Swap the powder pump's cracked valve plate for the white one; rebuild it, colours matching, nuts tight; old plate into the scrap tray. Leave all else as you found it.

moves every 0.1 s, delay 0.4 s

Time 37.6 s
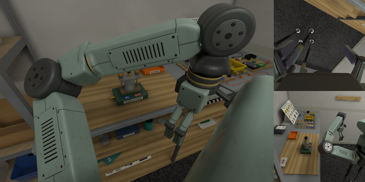C539 R533576305500600500570500572120e449547314 E455539

hold
R500497500
R500490500e500491500
R500482500e500482500
R500478500e500478500
R500481500e500480500
R500485500e500484500
Re500492501
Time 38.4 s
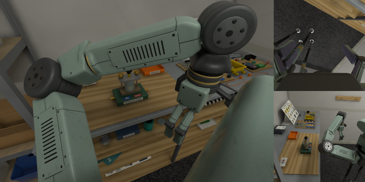C539 R533575305500600500570500572120e450548314 E455539

hold
hold
hold
hold
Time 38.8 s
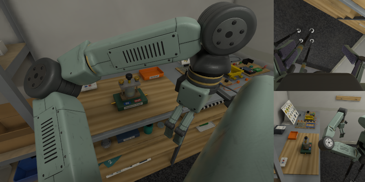C539 R533575305500600500570500572120e450547314 E455539

B500499499
B503495492
B509488479
B515479465
B519471454
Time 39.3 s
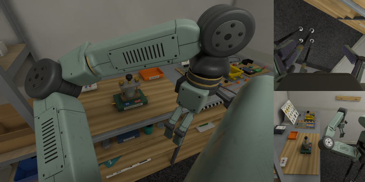C539 R533576305500600500570500572120e449547314 E455539

B522466445
B524462439
B525460435
B524461437
